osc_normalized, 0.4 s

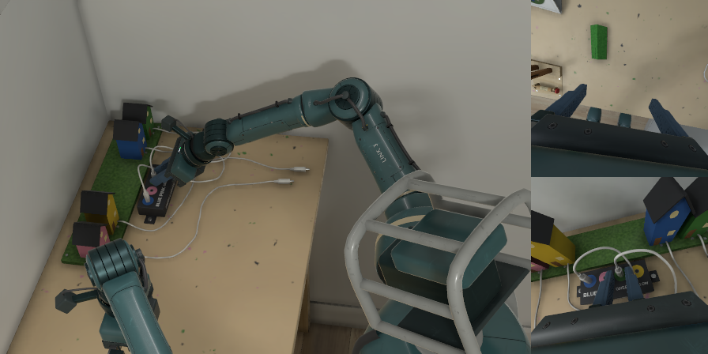R 629 -501 848, 73 -3 -68, -2 -100 2, 20. L 495 26 1041, 0 0 -100, 0 -100 0, 110. Base. Camera 132 637 2134, 15 -66 -73, -99 -16 -5

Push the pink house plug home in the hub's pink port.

[-0.046, -0.001, 0.040, 0.008, 0.022, 0.001, 0.63, 0.000, 0.000, 0.000, 0.000, 0.000, 0.000, -1.00, 0.000, 0.000, 0.000]
